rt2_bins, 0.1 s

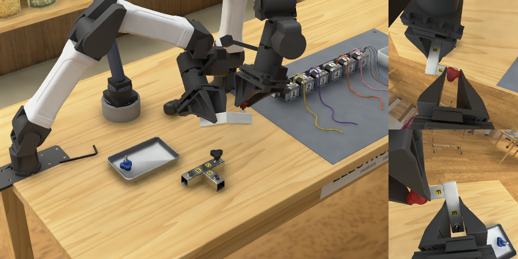R 325 61 144, 83 -31 -46, -15 -92 36, 25. L 333 121 169, 10 -34 -93, 10 94 -33, 28. Camera 1216 -700 986, -63 49 -60, 60 80 2

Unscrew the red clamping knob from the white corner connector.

0 128 128 128 128 128 128 205 128 128 128 103 145 162 170
